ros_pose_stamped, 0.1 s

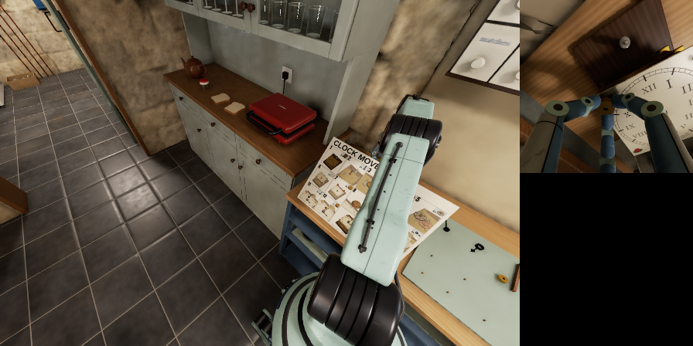R 173 -668 909, 0 1 -100, -43 90 0, 18, tips 0 -17 146, 14 8 146, -14 10 146. Base. Camera 32 160 1529, 51 -42 -75, -64 -77 0
pose: {position: {x: 0.1735, y: -0.6683, z: 0.9092}, orientation: {x: -0.219, y: 0.976, z: 0.002, w: 0.002}}
gripper: {position: 0.0177}
thumb: {thumb_x: 0.0000, thumb_y: -0.0172, thumb_z: 0.1460}
index: {index_x: 0.0142, index_y: 0.0079, index_z: 0.1458}
middle: {middle_x: -0.0138, middle_y: 0.0102, middle_z: 0.1462}
base: {forward: 0.0000, left: 0.0000, turn_left: 0.000}

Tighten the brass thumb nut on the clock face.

pose: {position: {x: 0.1739, y: -0.6686, z: 0.9093}, orientation: {x: -0.221, y: 0.975, z: 0.002, w: 0.001}}
gripper: {position: 0.0042}
thumb: {thumb_x: 0.0000, thumb_y: -0.0172, thumb_z: 0.1450}
index: {index_x: 0.0132, index_y: 0.0078, index_z: 0.1458}
middle: {middle_x: -0.0130, middle_y: 0.0099, middle_z: 0.1462}
base: {forward: 0.0000, left: -0.0001, turn_left: 0.000}
